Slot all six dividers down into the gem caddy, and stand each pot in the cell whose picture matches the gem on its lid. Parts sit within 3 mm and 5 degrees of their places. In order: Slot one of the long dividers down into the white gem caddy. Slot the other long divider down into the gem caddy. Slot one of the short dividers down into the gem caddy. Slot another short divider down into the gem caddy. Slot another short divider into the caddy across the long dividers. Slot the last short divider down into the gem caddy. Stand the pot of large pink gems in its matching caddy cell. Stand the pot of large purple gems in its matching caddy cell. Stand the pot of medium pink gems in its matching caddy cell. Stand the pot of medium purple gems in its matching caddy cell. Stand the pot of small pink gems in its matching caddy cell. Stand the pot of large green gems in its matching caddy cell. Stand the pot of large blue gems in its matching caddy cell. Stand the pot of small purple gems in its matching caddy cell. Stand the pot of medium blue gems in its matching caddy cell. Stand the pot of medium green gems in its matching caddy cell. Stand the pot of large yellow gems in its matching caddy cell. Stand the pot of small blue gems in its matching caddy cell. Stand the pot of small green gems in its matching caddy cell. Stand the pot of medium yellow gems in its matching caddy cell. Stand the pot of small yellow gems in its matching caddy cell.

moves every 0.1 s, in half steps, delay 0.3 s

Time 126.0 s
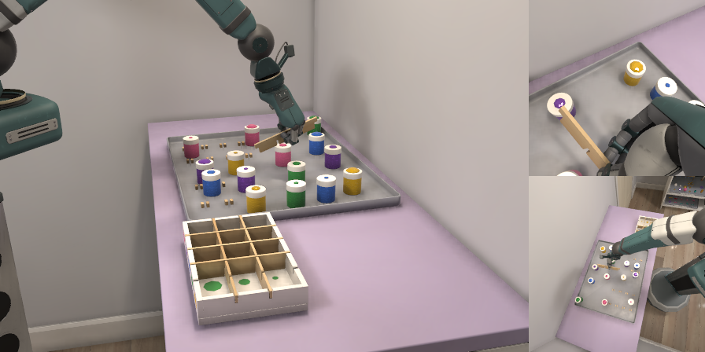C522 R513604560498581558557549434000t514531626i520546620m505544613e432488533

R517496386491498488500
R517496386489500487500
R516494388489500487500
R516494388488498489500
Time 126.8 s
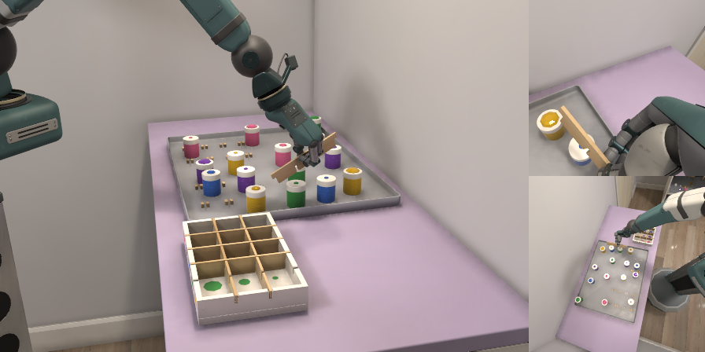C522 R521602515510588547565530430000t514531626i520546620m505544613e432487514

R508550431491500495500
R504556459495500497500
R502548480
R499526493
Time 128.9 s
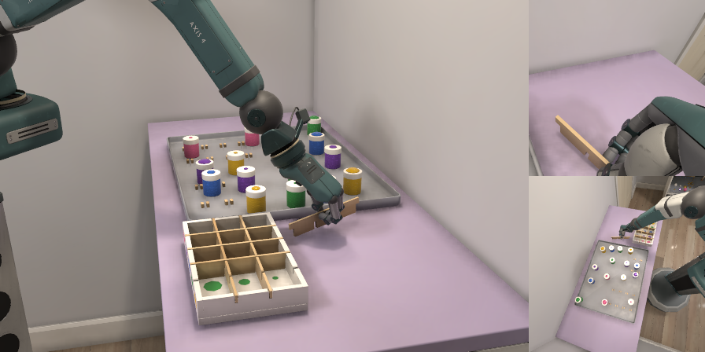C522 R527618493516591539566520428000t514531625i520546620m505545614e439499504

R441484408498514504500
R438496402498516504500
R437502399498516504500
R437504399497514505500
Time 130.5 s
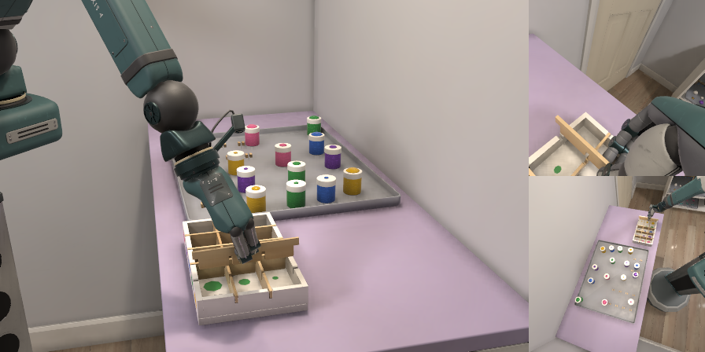C522 R491608436520593529539520410000t514531625i520546620m505545614e420488482

hold
R497500501
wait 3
R500512500500502500500
R499522502503504499500
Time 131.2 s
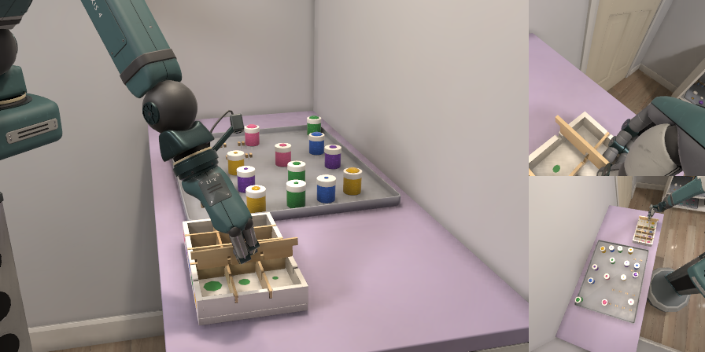C522 R491608436520594529539519410000t514531625i520546620m505545614e420488482

R499526502
R500522500
R500520500
R500516500
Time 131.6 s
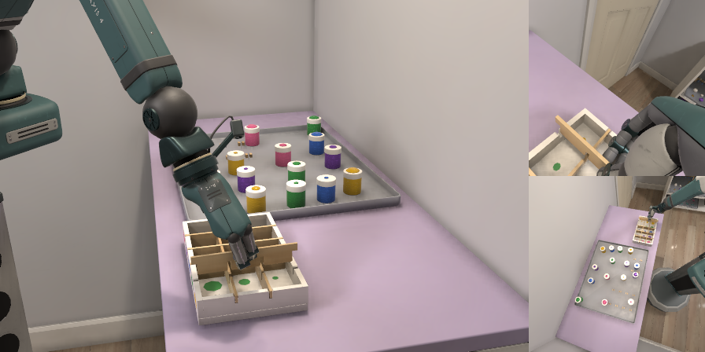C522 R491612436521593530538520410000t514531625i520546620m505545614e421490481

R500516500
R498516499
R498516499
R500516500
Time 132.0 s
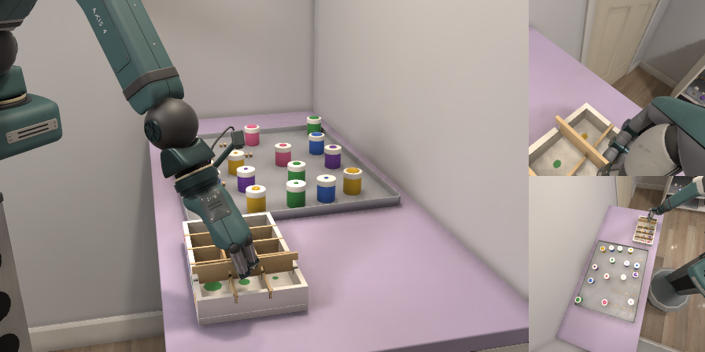C522 R491615436521593530538520410000t514531625i520546620m505545614e422492480

R500516500
R499516502
R497510501
hold
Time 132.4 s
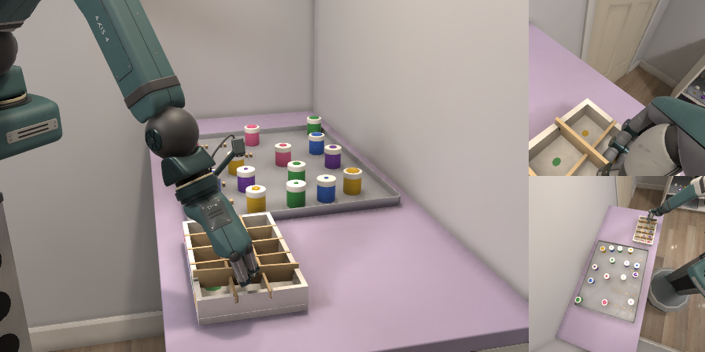C522 R491618436521593530538520410000t514531626i520546620m505545614e424495479

hold
R500500500
Rt501498500m500499500
Rt504497500m500499500
Rt506498500m500500499
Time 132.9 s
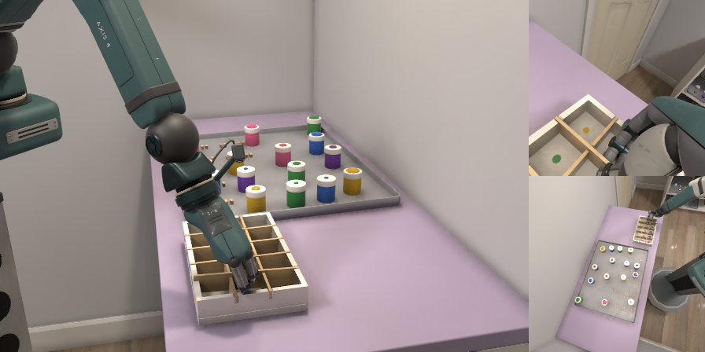C522 R491620436521593530537520410000t514531626i520546620m505545614e424495478

Rt506498499m500501500
Rt500497499m500501500
Rt497496500
Rt495494500
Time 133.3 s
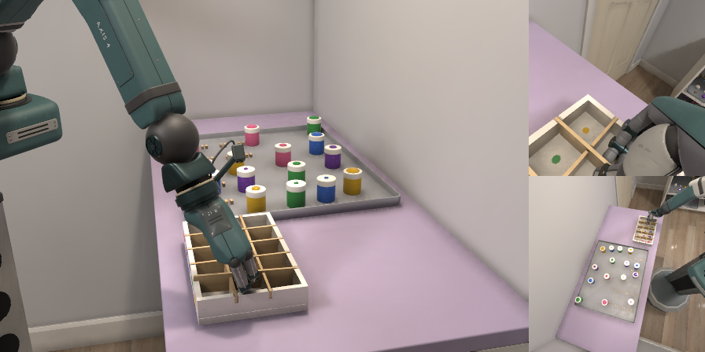C522 R491620436521593530537520410001t520529625i520546620m505544613e424495478

Rt497493500
Rt498493500
Rt498493500
Rt498493500
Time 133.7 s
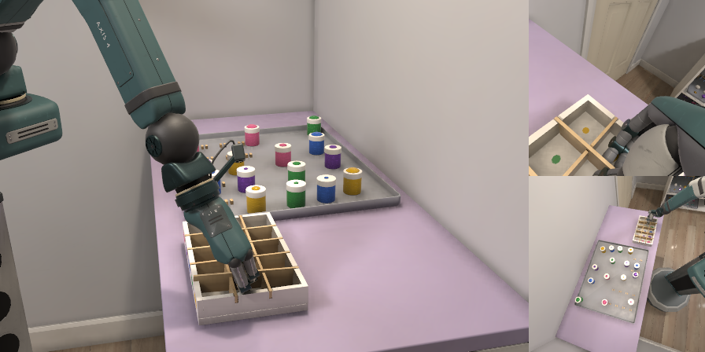C522 R491620436521593530537520410008t516523625i520546620m505545614e424495478

Rt499493500
Rt499495500
R500500500
R499498497500502500500
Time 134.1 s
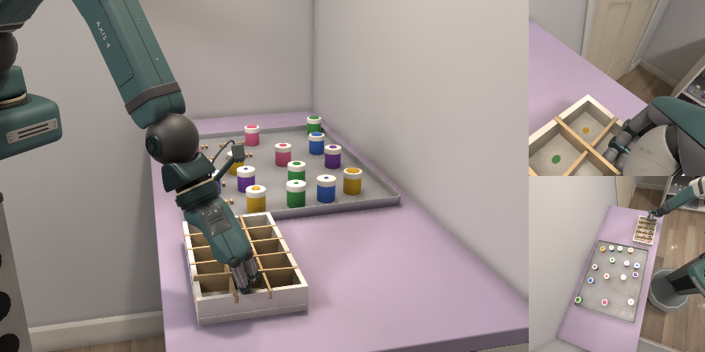C522 R491620436521593530538520410016t514514625i520546620m505545614e424495478

R501492494
R501478494i500498500
R501466498i500499500
R500464500t501503500i500501500
R500470500t501504500i500501500
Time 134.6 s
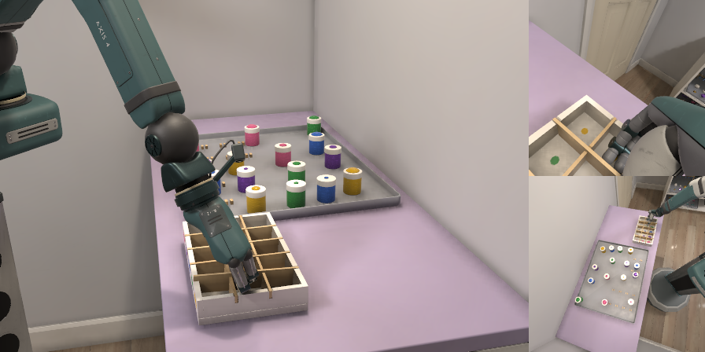C522 R491619435521593530537521409018t514512625i520544619m505545614e423494478

R500482500t501505500
hold
hold
hold
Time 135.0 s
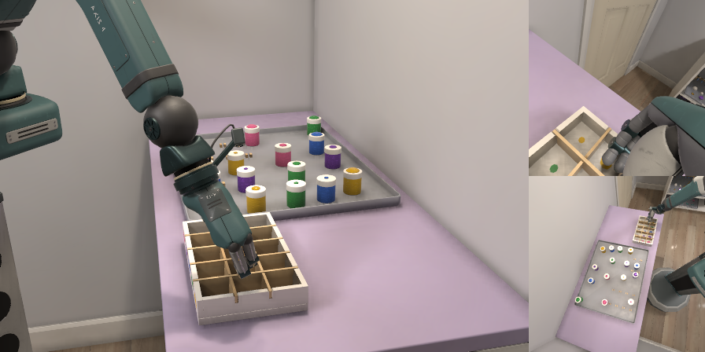C522 R491612435521593530537520409015t514514625i520545619m505545614e421491480

R501480507500498500500t500501499i501526506m499530511
R501462519500496500500t500492499i501534506m499536511
R500460550497488501500
R500472582495480502500i500520501m500518502
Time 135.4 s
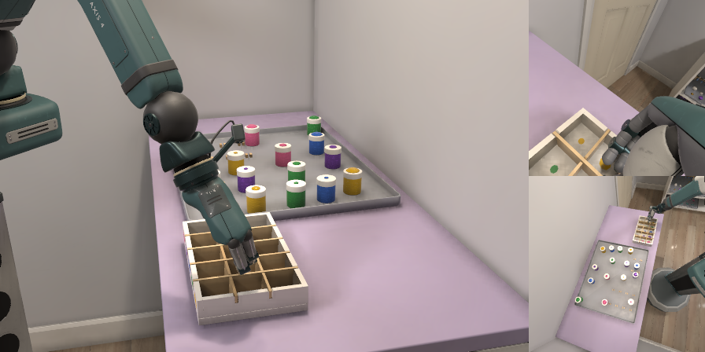C522 R491612435521593530537521409014t515517625i520546620m505546614e421490481

R502488604495474502500i500510500
R504496612495472502500
R505502615495470502500m500501500
R504502617495468502500
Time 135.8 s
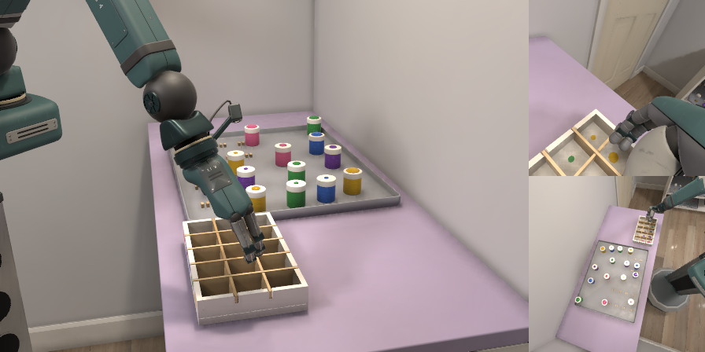C522 R491605447518594529546518413057t515510624i521581626m504583625e418483488

R503502618495468502500
R503502618495468502500
R505502619496466500500
R504502621496466500500
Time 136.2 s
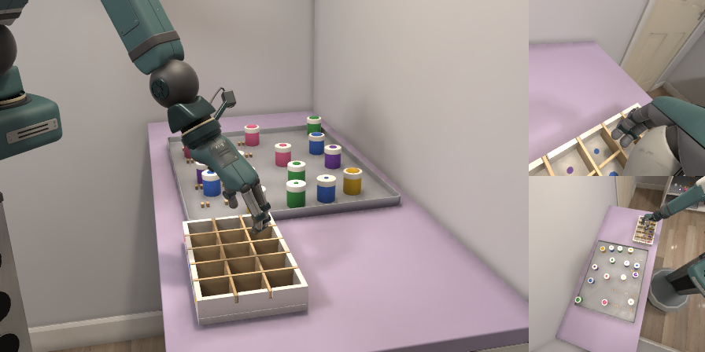C522 R491605470511595528563515424061t515509624i521585626m504585625e418479498

R504502621496466500500
R502502620496466500500
R502502620494464499500
R502502620494464499500
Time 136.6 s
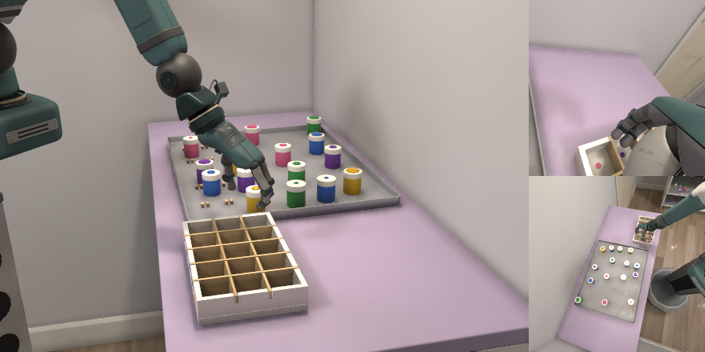C522 R491605493504596526579512441061t515509624i521585626m504585625e419477508

R502500620494464499500
R502502620496464500500
R501502622494464499500
R501502622495464497500
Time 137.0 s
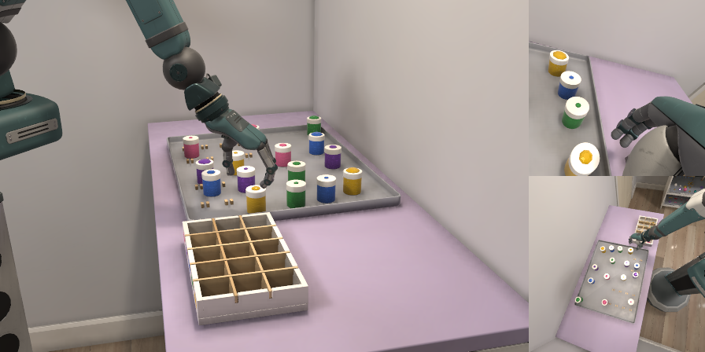C522 R491606515499598522592510462061t515509624i521585626m504585625e420476517

R501500622495464497500
R501502622495464497500
R499502623495464497500
R499502623496466495500
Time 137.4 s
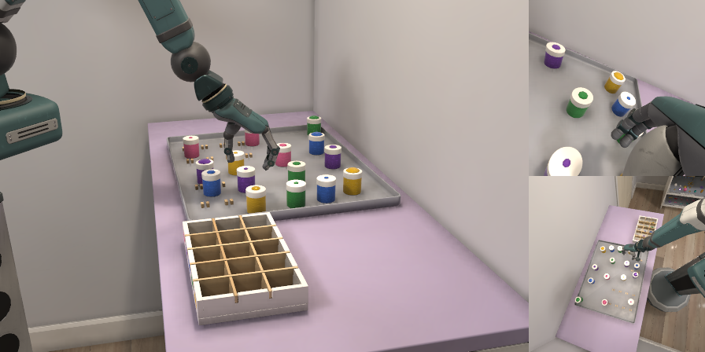C522 R490606538495598517599507487061t515509624i521585626m504585625e421477527

R500502621496466495500
R500502621496466495500
R498502620495468497500
R497502622496468495500
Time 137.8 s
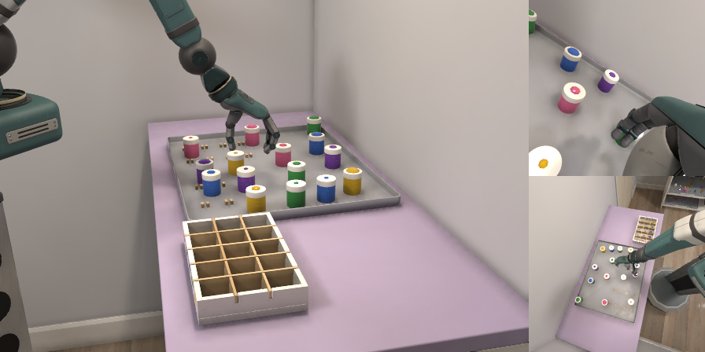C522 R490607562494599511599505511061t515509624i521585626m504585625e421479537

R495502621496470495500
R496502619497470494500
R497502617496470495500
R497502617497472494500
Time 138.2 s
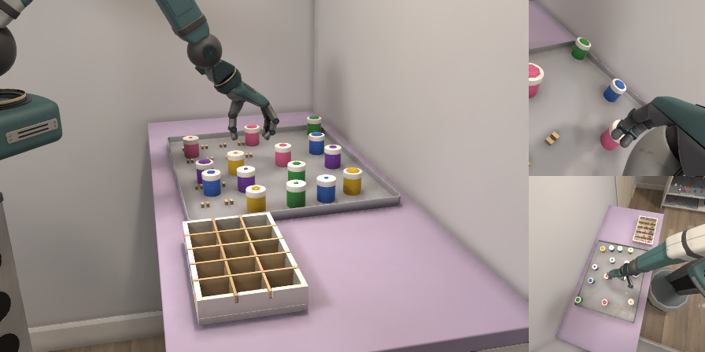C522 R490607585494600506594503534061t515509624i521585626m504585625e422483548

R496502614498474495500
R496502607498476495500
R497500585497480496500
R497500560499486497500
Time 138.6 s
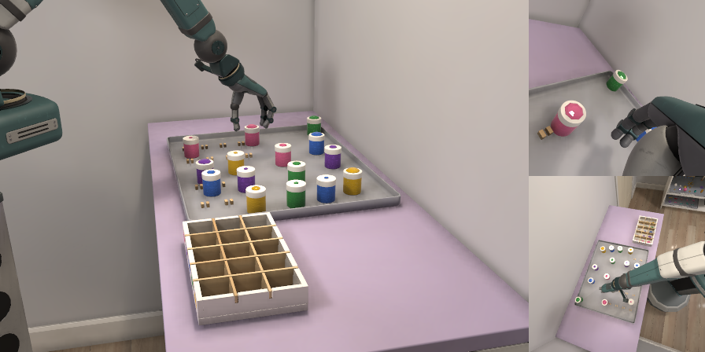C522 R490608608497600502585501553061t515509624i521585626m504585625e422488558

R499500531
R498500512
hold
hold
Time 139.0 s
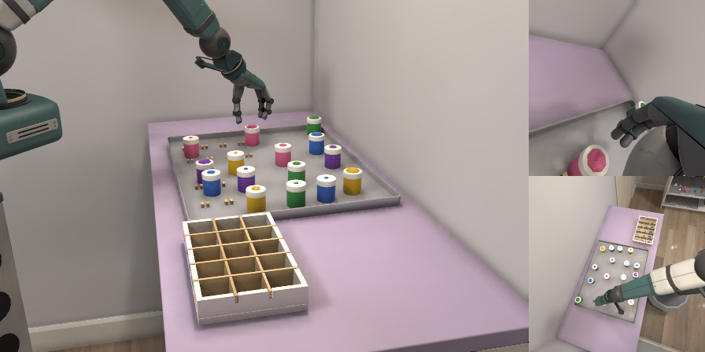C522 R490608623500600500578500563061t515509624i521585626m504585625e422492564

R500514500t500506500i500495500m500495500
R500526500
R500534500i500495500m500495500
R500534500t500504500i500495500m500495500
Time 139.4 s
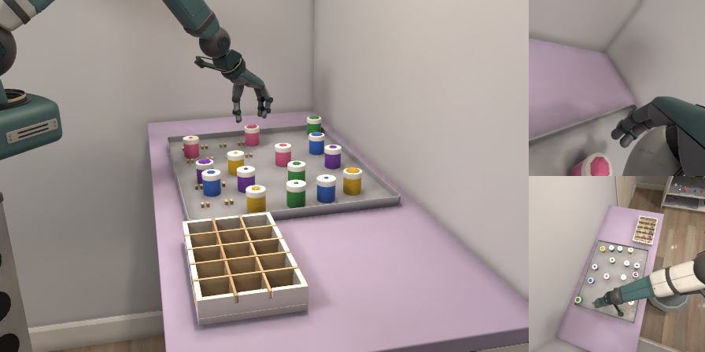C522 R489608624500600500578500563061t515509624i521585626m504585625e422493564

R500526500t500504500i500495500m500495500
R500516500t500504500i500495500m500495500
R500508500t500504500i500495500m500495500
Rt500504500i500494500m500495500
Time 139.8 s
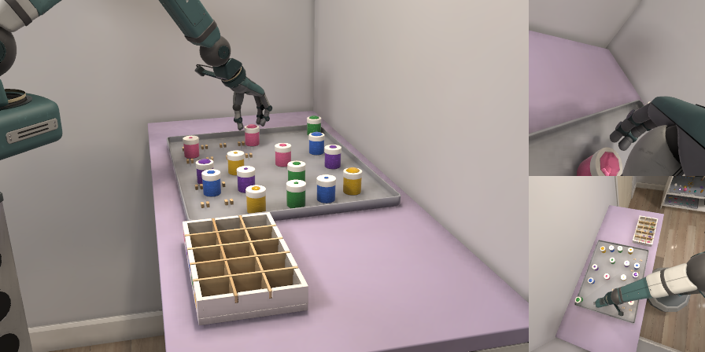C522 R489615624500600500578500563048t515515624i521578626m504578625e424497566

Rt500504500i500494500m500495500
Rt500504500i500494500m500495500
Rt500499500i500494500m499500500
Rt500503499i500498499m500499499
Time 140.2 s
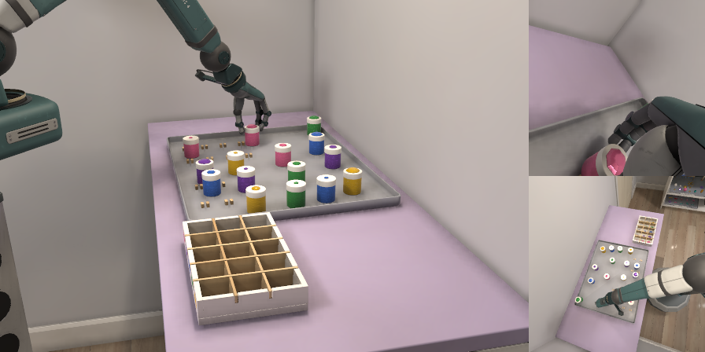C522 R489616624500600500578500563037t515520624i521571626m504572625e424498566

Rt501509499i499496499m500498499
Rt501513498i499495498m500496499
R501498498t501510499i500495499m500497499
R501480498i500493499m500495499
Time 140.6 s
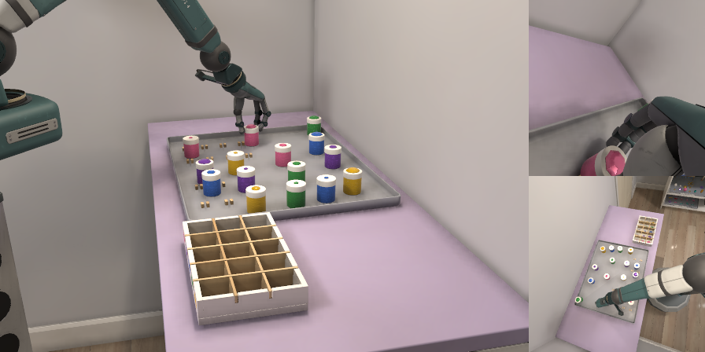C522 R489616624500600500578500563035t515519624i521568626m504571625e424498566

R500458496
R497434485500502500500
R495424468500504500500
R491436438500508500500
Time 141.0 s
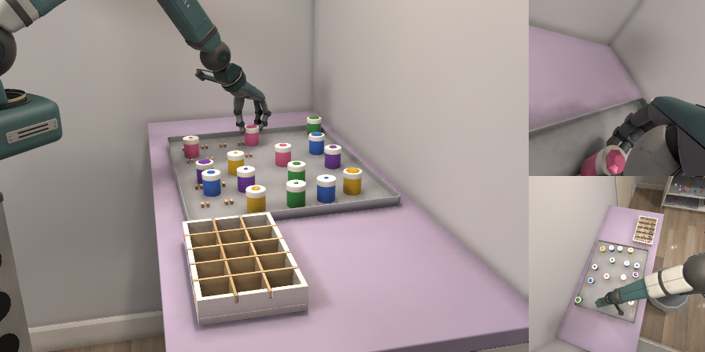C522 R490614624500600500578500563033t515521624i521568626m504570625e423495565

R488458414500512500500t501512498
R486480397499514502500t501513498i500493498
R486494389499516502500t501514497i499492498
R485500382499518502500
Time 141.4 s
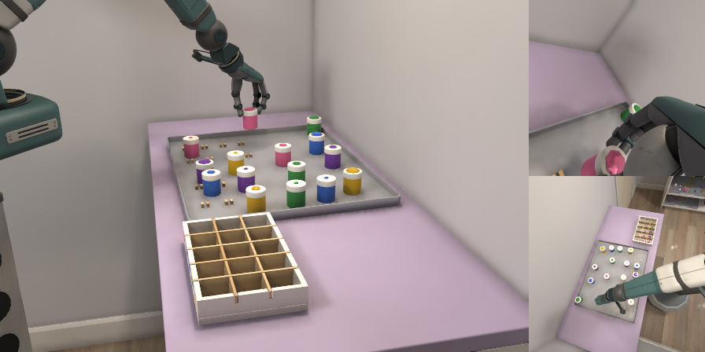C522 R488601615500600501580500559033t515521624i521568626m504570625e417484556

R485502382500518500500m500495498
R486502380500520500500
R485502382499520502500
R486502380499522502500
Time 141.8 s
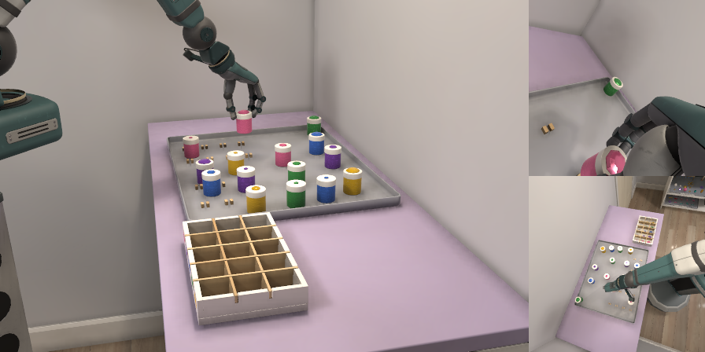C522 R485599593500600501587500549033t515521624i521568626m504570625e414477546

R488502381497522501500
R488502381498524499500
R487500379500526500500
R487500379499528502500
